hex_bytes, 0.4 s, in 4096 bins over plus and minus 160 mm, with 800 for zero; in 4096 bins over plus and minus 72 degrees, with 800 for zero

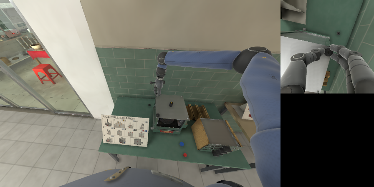R 164 659 643, 0 100 0, -6 0 100, 16, tips 0 -19 176, 15 17 177, -15 21 177. Base. Camera 976, 0 72 70, 100 0 0

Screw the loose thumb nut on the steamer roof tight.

7FE8137FB7FE8036BED9880071384880088981A8008B3829800800800
